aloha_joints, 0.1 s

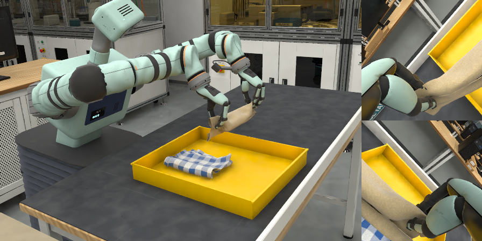R joints 127 48 -79 96 103 -101 112, 627 -24 898, 0 0 -100, 100 -4 0, 0, tips 13 25 105, 18 38 104, 3 37 105. L joints 119 73 -76 106 101 -89 87, 637 177 897, 0 0 -100, -100 4 0, 1, tips 13 -26 105, 18 -39 104, 6 -40 105. Torso joints 65. Base. Camera 1144 -932 1289, -55 77 -34, 82 57 -5
[2.071, 1.274, -1.326, 1.846, 1.769, -1.547, 1.515, 0.01, 0.013, -0.026, 0.105, 0.018, -0.039, 0.104, 0.006, -0.040, 0.105, 2.208, 0.835, -1.382, 1.680, 1.804, -1.760, 1.947, 0.00, 0.013, 0.025, 0.105, 0.018, 0.038, 0.104, 0.003, 0.037, 0.105, 0.065, 0.000, 0.000, 0.000]

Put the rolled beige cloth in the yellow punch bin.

[2.064, 1.147, -1.317, 1.647, 1.743, -1.526, 1.430, 0.00, 0.016, -0.058, 0.090, 0.015, -0.020, 0.094, 0.004, -0.031, 0.100, 2.159, 0.818, -1.350, 1.522, 1.749, -1.706, 1.780, 0.00, 0.016, 0.057, 0.090, 0.014, 0.020, 0.094, 0.005, 0.028, 0.099, 0.066, 0.000, 0.000, 0.000]
